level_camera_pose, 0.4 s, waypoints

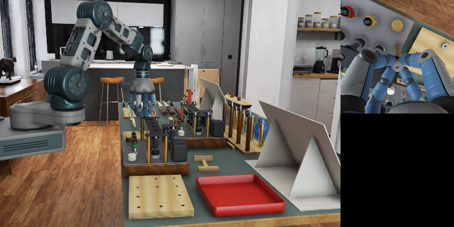R -119 291 1356, 0 100 0, 22 0 98, 17, tips 0 -17 157, 18 0 157, 0 18 157, -18 0 156. Base. Camera 470, 0 21 98, 100 -2 0
R470573589500600500522500598017t500500500i500500500m500500500r500500500 B500500500

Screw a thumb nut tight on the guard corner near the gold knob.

R470572589500600500590500543003t500521488i469500480m500467478r532500479
